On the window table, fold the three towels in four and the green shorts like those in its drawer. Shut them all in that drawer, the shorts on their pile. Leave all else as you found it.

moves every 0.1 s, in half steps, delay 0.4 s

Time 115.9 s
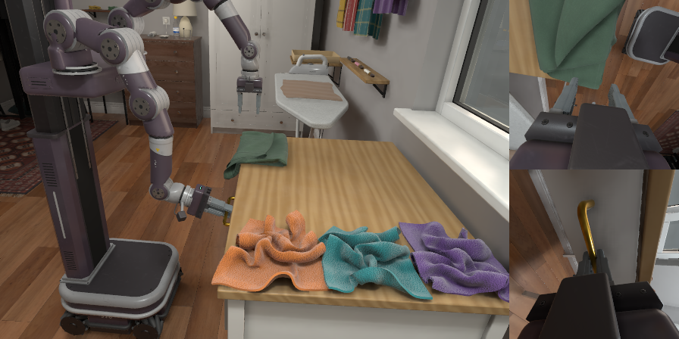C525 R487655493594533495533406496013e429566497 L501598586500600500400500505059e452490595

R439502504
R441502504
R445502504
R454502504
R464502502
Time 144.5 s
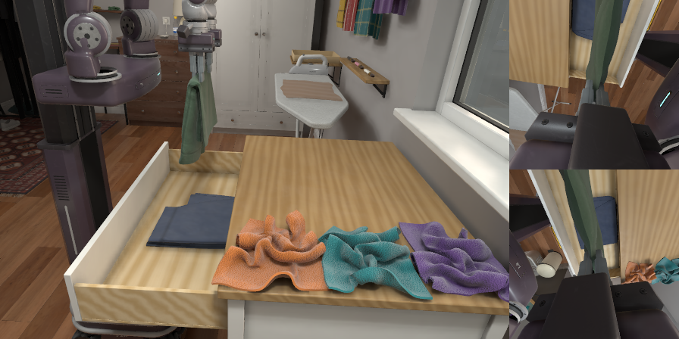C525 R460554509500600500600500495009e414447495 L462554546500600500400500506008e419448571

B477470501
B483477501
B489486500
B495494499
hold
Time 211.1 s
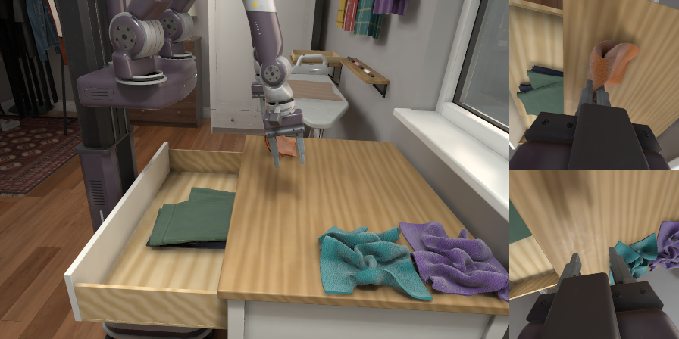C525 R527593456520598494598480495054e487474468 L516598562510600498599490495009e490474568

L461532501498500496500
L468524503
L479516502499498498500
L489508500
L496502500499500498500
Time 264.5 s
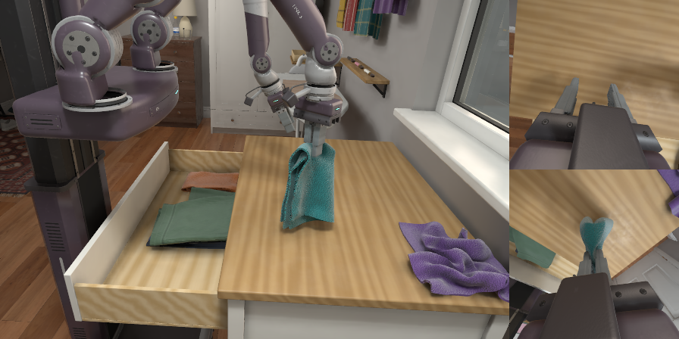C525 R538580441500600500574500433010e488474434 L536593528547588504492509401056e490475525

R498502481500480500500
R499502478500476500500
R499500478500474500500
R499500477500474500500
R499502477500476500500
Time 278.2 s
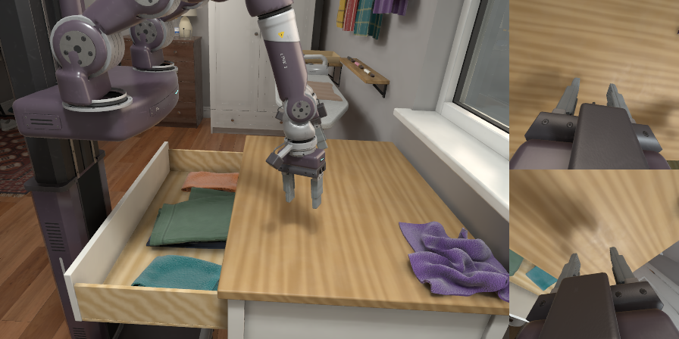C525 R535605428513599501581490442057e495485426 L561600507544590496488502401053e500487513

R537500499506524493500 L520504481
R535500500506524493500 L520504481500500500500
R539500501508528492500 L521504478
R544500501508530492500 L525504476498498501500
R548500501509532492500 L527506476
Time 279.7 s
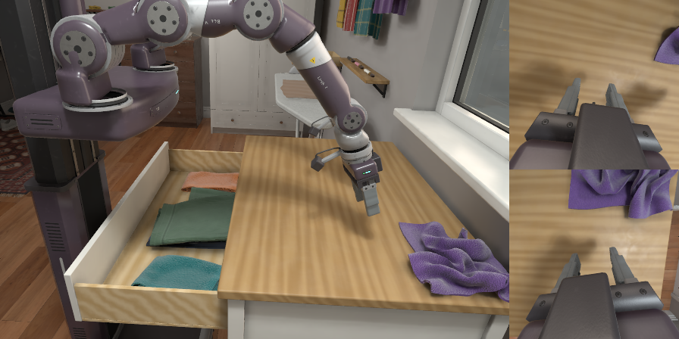C525 R573607428534594501507499400057e503503426 L583606487541591492489497401050e507507504

hold
hold
L498498501
hold
hold
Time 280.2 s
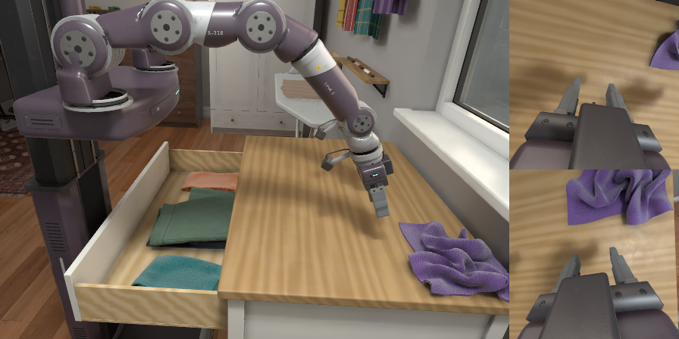C525 R579608428537593501494504400057e504509426 L586607484541591491489495401050e508512502

L497498503
hold
hold
hold
B500496500
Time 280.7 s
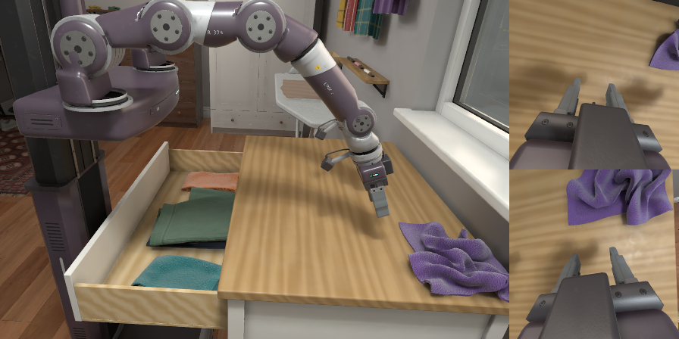C525 R579608428537593501494504400057e504509426 L586607484542591491489495401050e508512502

B501485500
B503469501
B504456501
B504449501
B504448500
B503453500
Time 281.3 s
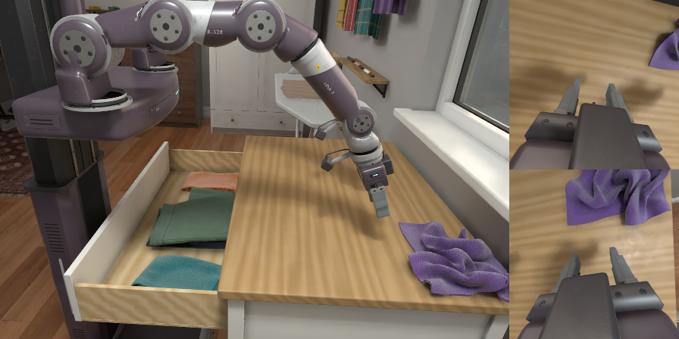C525 R579607427537593501494503400057e504509424 L586607483542590491489495401050e508512500

B502464501
B502479501
B504491500
B511491499
B521482500
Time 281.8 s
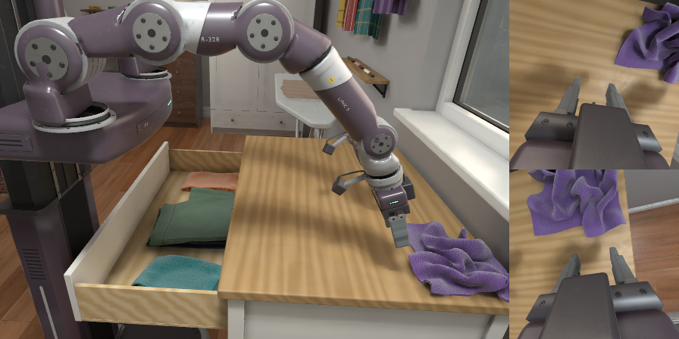C525 R580608399537593502495504400057e505509398 L587607455542591492489496401050e508512474

B527476501
B525477500
B515486499
hold
hold
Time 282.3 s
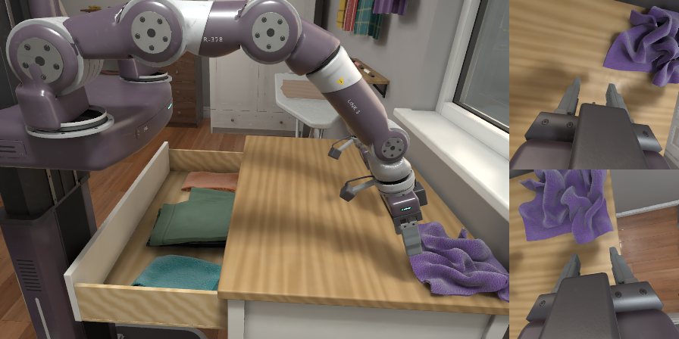C525 R583607392538593501495503400057e509509388 L591606449542590491490495401050e513513465

hold
hold
hold
hold
hold
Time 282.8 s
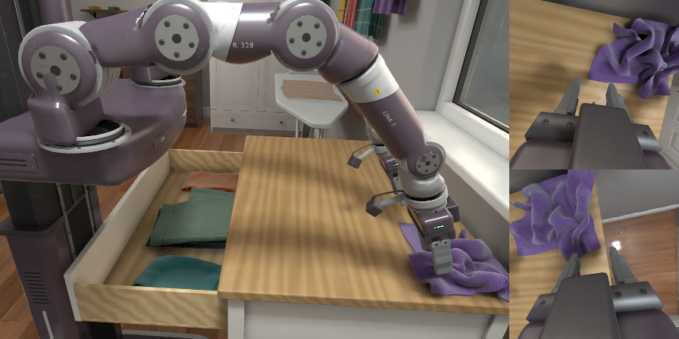C525 R591607383537593501495504400057e516508382 L598607440542590491489495401050e520511458

hold
hold
R498498501500500500497 L498498501
R502506499499500498500 L503506497499502498500
R504514498498500494500 L505514496498504496500
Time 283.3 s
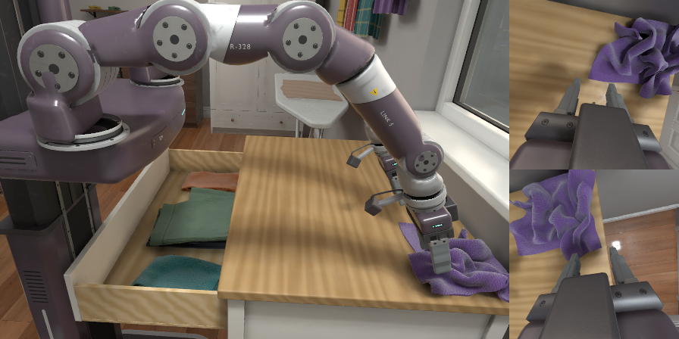C525 R591608383537593501495504400057e516509382 L599607440541591491489495401050e520512458

R507520501499500492500 L507520497499504492500
R509524501498500490497 L511524495498506490500
R509526501496502491500 L512526493496508491500
R509526501496502491500 L510528493496508491503
R507528501499500492500 L510528493499506492500
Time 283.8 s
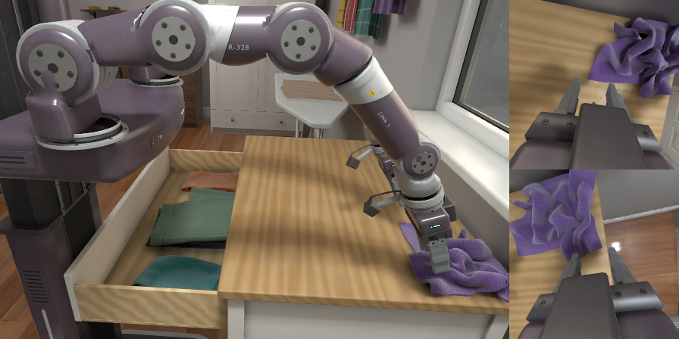C525 R591609383539592501495503400054e516510382 L599609440543590490488495401050e520514458

R504528500 L508530494499504494500
R502528499 L506530498498502494500
R502530499499500498500 L504530498
R500526500 L502526499
R500522500 L500522500
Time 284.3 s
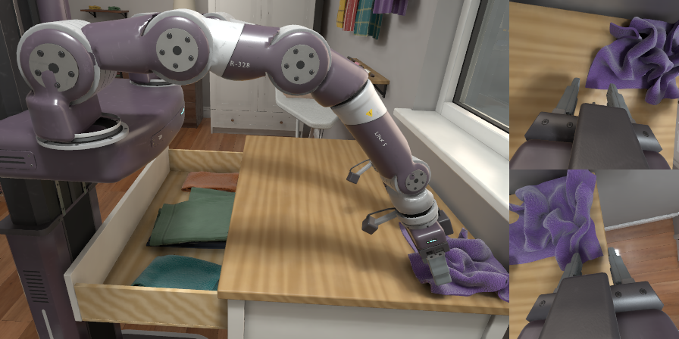C525 R595617384546589498494501400051e516518383 L603617438549586486481494402053e520524458

R500516500 L498516501
R498510501 L498510501
L496504502
hold
hold
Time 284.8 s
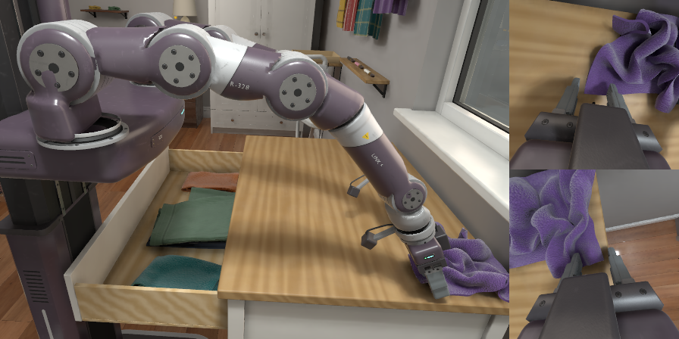C525 R596625383547588498494501400051e516528383 L604625437550585484480493402053e519536459

hold
R498496501 L498498501498502496500
R500492500 L500494500499500492500
R506492499 L506492499499500492500
R510496498 L512492497499500492500
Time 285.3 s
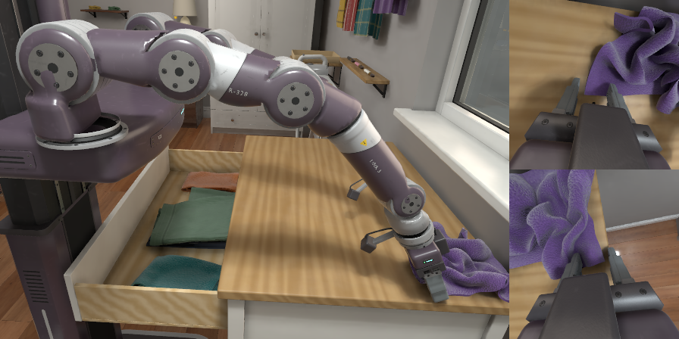C525 R596627383547588498494501400051e516530383 L605626437551585484480493402053e518539459

R506502499 L508500499
R502506499 L503504501
R498504501 L498504501
R498500501
hold
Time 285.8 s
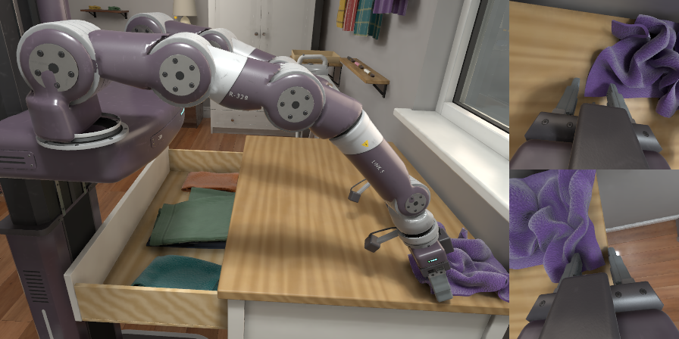C525 R598626383547588498494501400051e516531383 L607626437556581483480493402053e518539459

hold
hold
R498502501
R498504501
hold
hold
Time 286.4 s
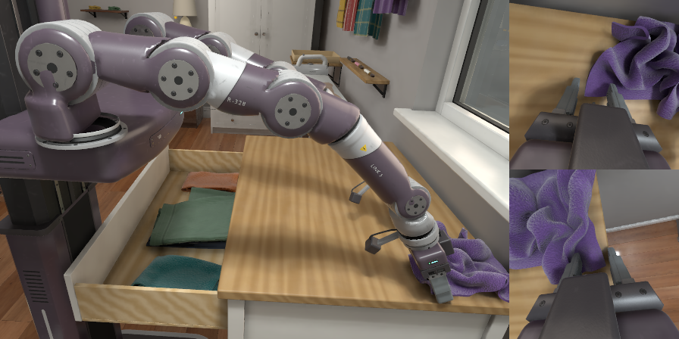C525 R598627383547588498494501400051e516534382 L607626437556581483480494402053e518542459

R496502502500500500494 L498504501500506500500
R498502505500500500489 L499504498500514500500
R499504507 L501504497500516500500
R499502507498500501494 L501502497500516500492
R499502507 L498502494
R498502505500502500495 L494502492497504499486
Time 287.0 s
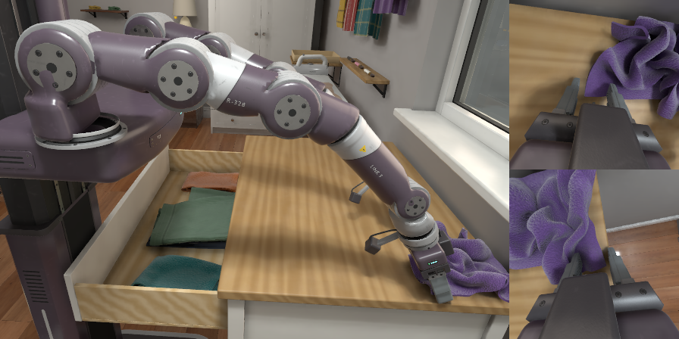C525 R598627383547588499494501400051e516534382 L607626437556581483478494403053e517543459

R498502505 L493502490
R498502505500500500495 L492502492500502500490
R496502506 L492502491503502501490
R496504506498500501495 L492502492501500502494
R496502506 L490502491
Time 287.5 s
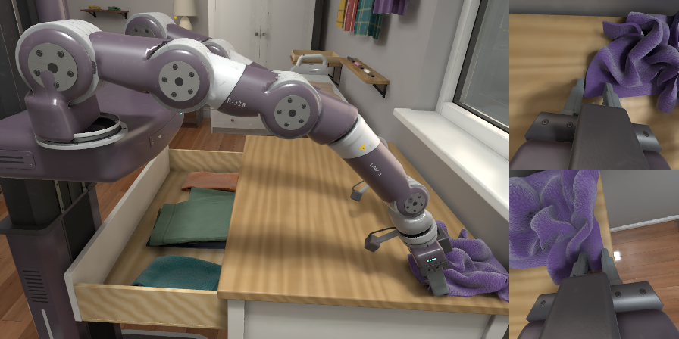C525 R598627385547588498494501400028e515534384 L608626436554581477469494405037e516547461

R496502506500500500495 L490502491500500500490
R497504508 L490502491500500500490
R497502508500500500492 L490500491500500500490
R496502506500500500492 L492500492501500502490
R496504506500500500494 L492502492501500502491
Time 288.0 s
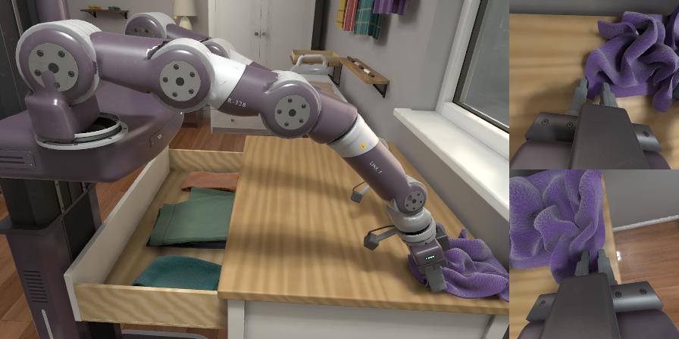C525 R598627387547588498494501400018e515535385 L608626433554581476468493405027e516547460

R498504505501500502494 L492502497500500500493
R497504503501500502494 L493502499
hold
hold
R493488499504500500500 L491490504512496502500
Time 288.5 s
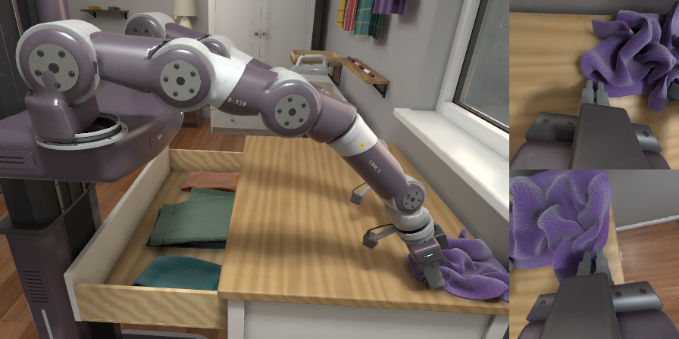C525 R598627388548588498494501400012e515535385 L607626431554581476468494405008e516545458

R488472498508498503500 L487476506520492502490
R486452497506498504500 L483456505515494504500
R481440497502500506500 L480444509506496508500
R478436499 L475440513501494513500
R476438499500500504500 L473442514501494513500
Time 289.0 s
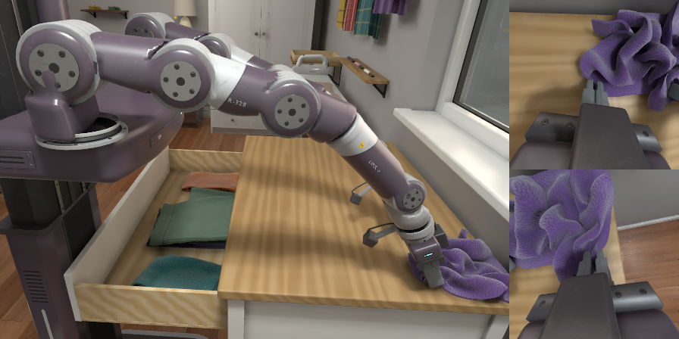C525 R598627389547588499494502400011e516533385 L606625431554581479470496405005e517542457

R475442498501500506500 L471444513500496511500
R472444495499500507500 L466446512500496511500
R469446494499500507500 L464446513500494511500
R467446494 L460444513500494511500
R465446493501500506500 L458446514500496511500
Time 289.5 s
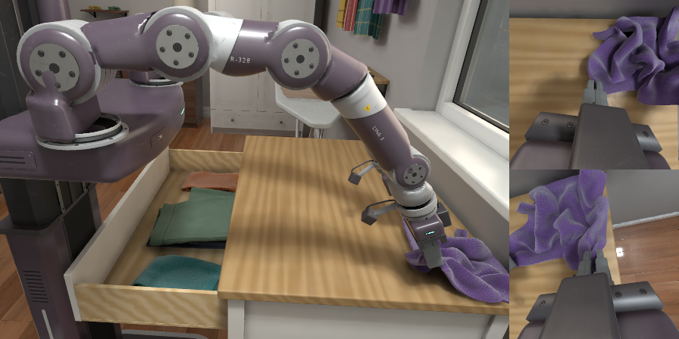C525 R594612388544590502495505400011e516514384 L602612434549586488475501403003e519520455

R463448494501500506500 L456448514502496510500
R463450494499500507500 L456448514502494510500
R463452494499502507500 L454448515499494509500
R462452497499502507500 L454450515499496509500
R460452498501500506500 L456452514500496511500
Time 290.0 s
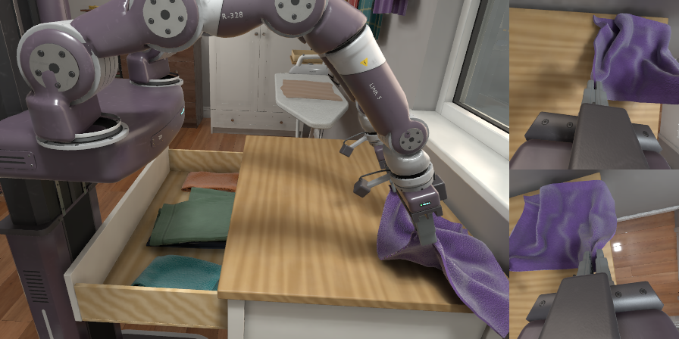C525 R586598387539592502495504400011e512496383 L592598437542590489479498402003e517501456

R460452498501500506500 L454454515500494511500
R460452498499500507500 L454454515501494508500
R458454498499500507500 L454454513501494508500
R456456499499500507500 L452454514501494508500
R455456497499500507500 L450454515499494509500
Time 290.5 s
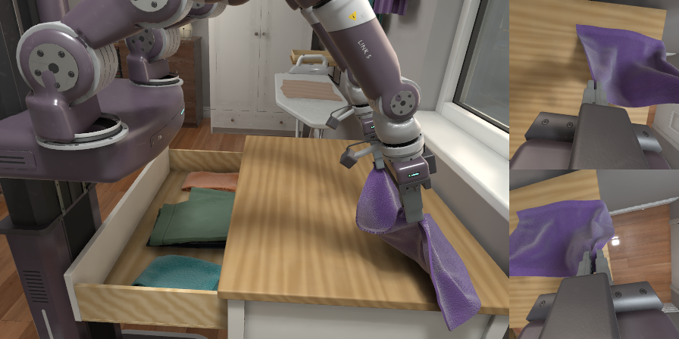C525 R576585386534594502495504400011e506482383 L581585441535593491483497402003e511484459

R454456498501500508500 L450456515499494509500
R452456499501500508500 L450456515501494508500
R452458499499500507500 L450458515501496508500
R452460499499500507500 L447460514502496510500
R451462502499500509500 L447460514501494508500
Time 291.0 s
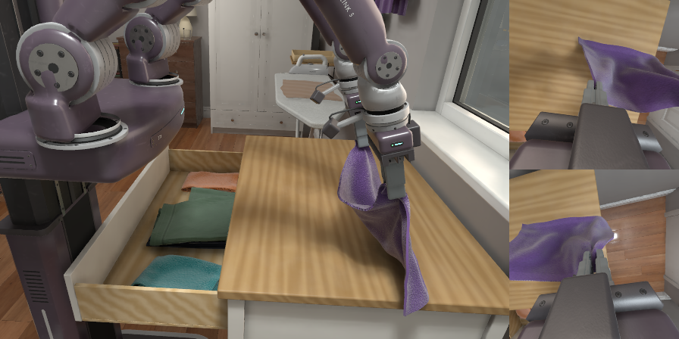C525 R564573385529596501495502400011e497470382 L569573445529596493488497401003e502471461

R451464502499502509500 L447462514501496508500
R448464501499502509500 L445464515501498508500
R448466501501500508500 L445466515501498508500
R446468501501500506500 L444466515501498508500
R444468502499500507500 L443468514501500508500
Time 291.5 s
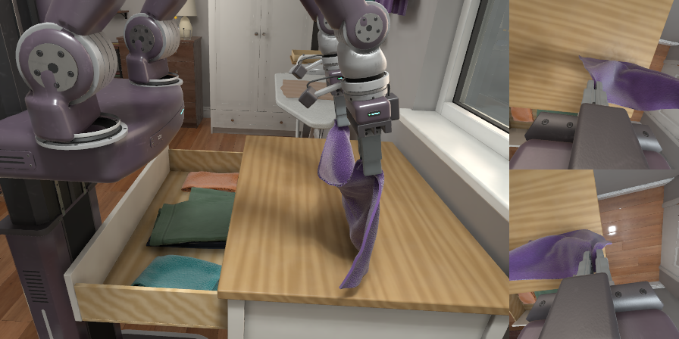C525 R552563385522598501495502400011e487459382 L556563449522597495493497400003e492460463

R444470502499500509500 L443470514501500508500
R449474502499500509500 L446474512501500508500
R455478502 L453478512501500508500
R466484502500502504500 L465484509
R475490502 L476488506502498504500
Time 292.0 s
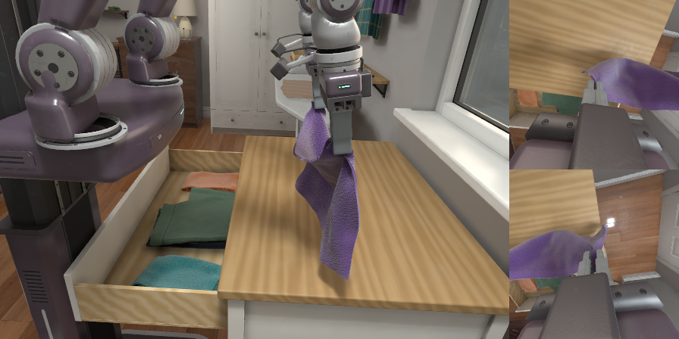C525 R538554386516599501495502400011e476451382 L542554453516599497494497400003e480452466

R487494501501500502500 L486494502
hold
hold
L498498501
hold
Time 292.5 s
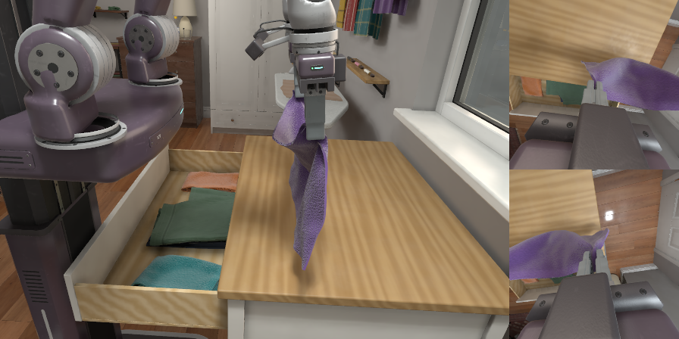C525 R527549386511599501494501400011e467447382 L531549456511599498495498400003e472448468

hold
R496498500
R496498500
hold
hold
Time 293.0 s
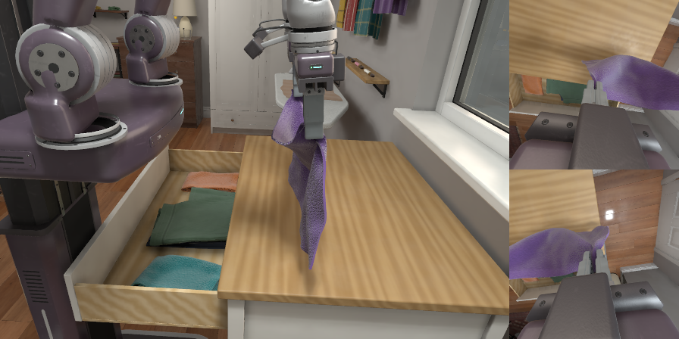C525 R527549386511599501495502400011e467447382 L531549456510599498495498400003e472448468

hold
hold
hold
hold
hold
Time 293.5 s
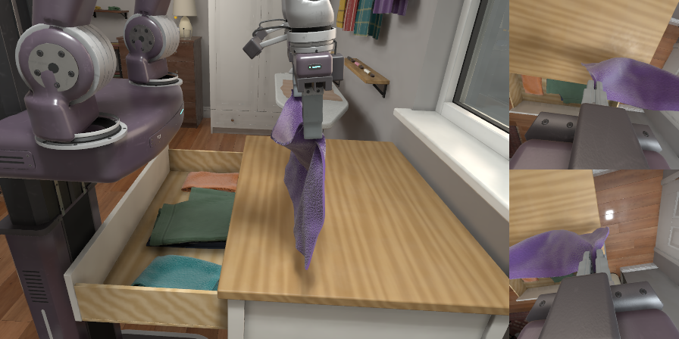C525 R527549386511599501495502400011e467447382 L531549456510599498495498400003e472448468

B499501500
B491507500
L496498502 B480515501
B473520502
B474520501
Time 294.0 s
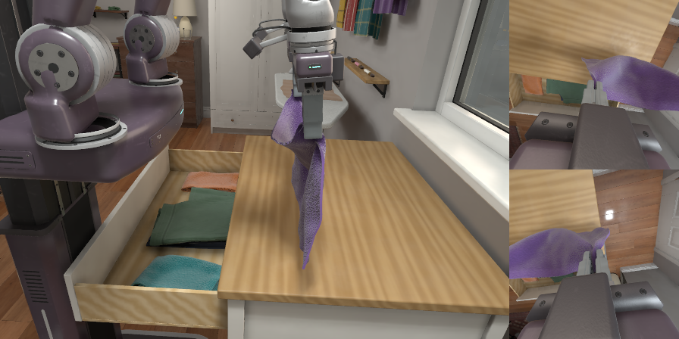C525 R527549386511599501495502400011e467447382 L531549456510599498495498400003e472448468

B484513501
B495509500
B499516500
B498530500
B496544501
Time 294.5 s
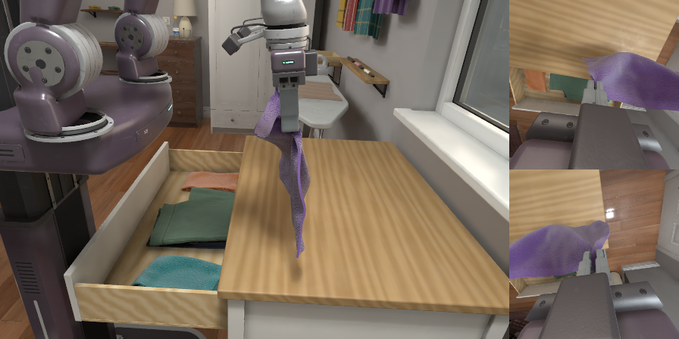C525 R516548395511599501495501400011e457447390 L520548465511599498495498400003e461447477

B495552501
B494554501
B495549501
B496539500
B498523500
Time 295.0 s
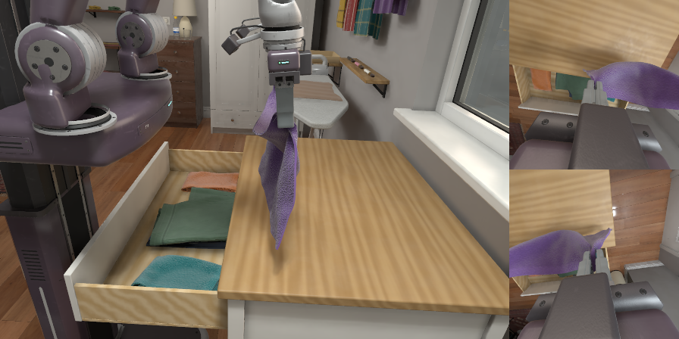C525 R517550406510599502495503400011e456447404 L521549476509600499495500400003e461448490

hold
hold
hold
hold
hold
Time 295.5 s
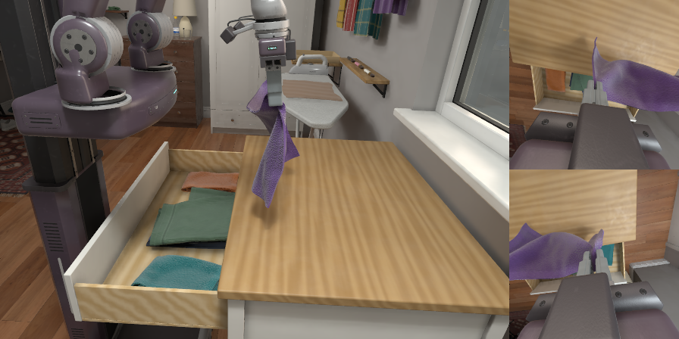C525 R514549433511599500495501400011e455447427 L518549503510599497495498400003e459448513

hold
hold
hold
hold
hold
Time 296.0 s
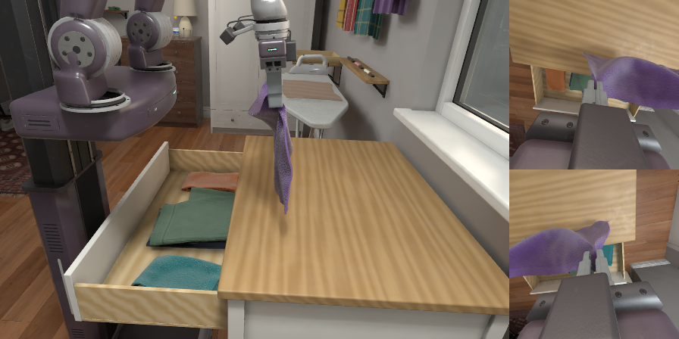C525 R514549431511599501495502400011e455447427 L518549501510599498495499400003e459448513

hold
hold
hold
hold
hold
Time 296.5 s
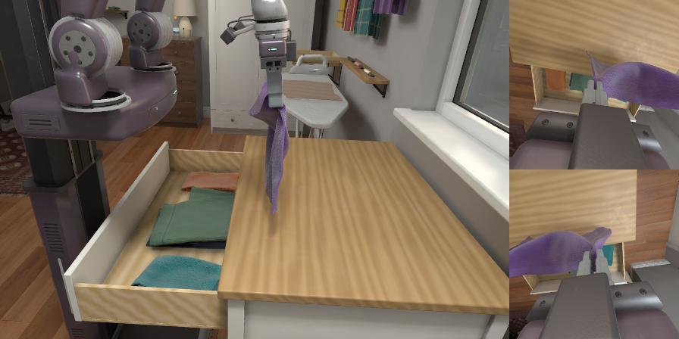C525 R514549431511599501495502400011e455447427 L518549501510599498495499400003e459448513

hold
hold
hold
hold
hold
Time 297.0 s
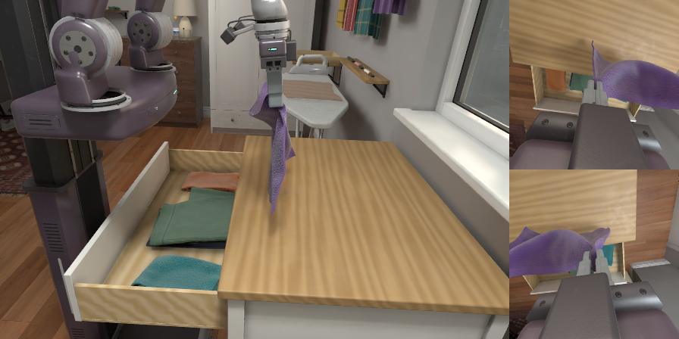C525 R514549432511599501495502400011e455447427 L518549501510599498495498400003e459448513

hold
hold
hold
hold
hold
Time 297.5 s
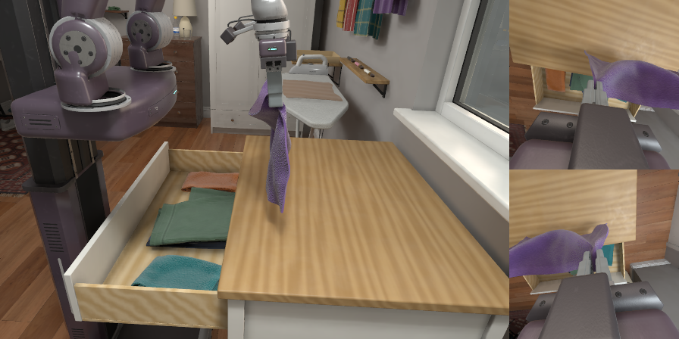C525 R514549432511599501495502400011e455447427 L518549501510599498495498400003e459448513

hold
hold
hold
hold
hold
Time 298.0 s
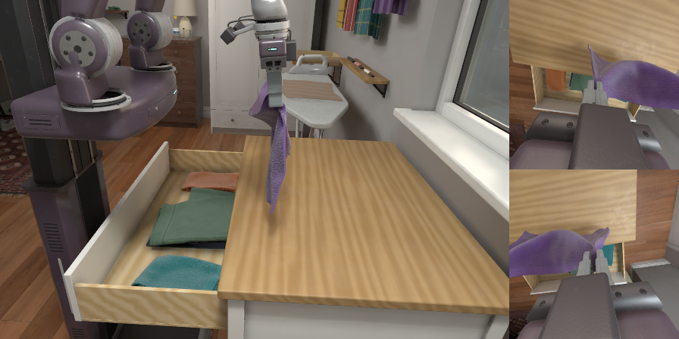C525 R514549432511599501495502400011e455447427 L518549501510599498495498400003e459448513

hold
hold
hold
hold
hold
